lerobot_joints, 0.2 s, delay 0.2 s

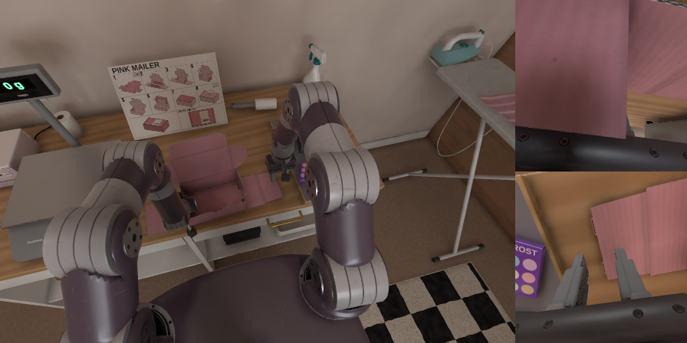R joints 6 47 29 81 1 22 -7, 492 -231 882, -1 1 -100, -1 100 1, 36. L joints -13 49 44 91 12 -46 2, 509 126 848, 65 1 -76, -2 100 -1, 7. Torso joints 812. Base. Camera 41 -21 1678, 52 -15 -84, -27 -96 0
{"right_j1.pos": 5.9, "right_j2.pos": 46.6, "right_j3.pos": 29.4, "right_j4.pos": 81.2, "right_j5.pos": 1.0, "right_j6.pos": 22.3, "right_j7.pos": -7.2, "right_grip.pos": 38, "left_j1.pos": -12.7, "left_j2.pos": 49.5, "left_j3.pos": 43.7, "left_j4.pos": 91.1, "left_j5.pos": 12.5, "left_j6.pos": -45.6, "left_j7.pos": 2.1, "left_grip.pos": 7, "t1.pos": 811.7, "forward.pos": 0.0, "left.pos": 0.0, "turn_left.pos": 0.0}

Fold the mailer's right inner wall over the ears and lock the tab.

{"right_j1.pos": 8.2, "right_j2.pos": 51.8, "right_j3.pos": 29.8, "right_j4.pos": 77.6, "right_j5.pos": 0.0, "right_j6.pos": 20.0, "right_j7.pos": -8.7, "right_grip.pos": 38, "left_j1.pos": -12.5, "left_j2.pos": 50.1, "left_j3.pos": 44.0, "left_j4.pos": 90.7, "left_j5.pos": 12.2, "left_j6.pos": -46.3, "left_j7.pos": 2.1, "left_grip.pos": 1, "t1.pos": 811.5, "forward.pos": 0.1, "left.pos": 0.0, "turn_left.pos": 0.0}
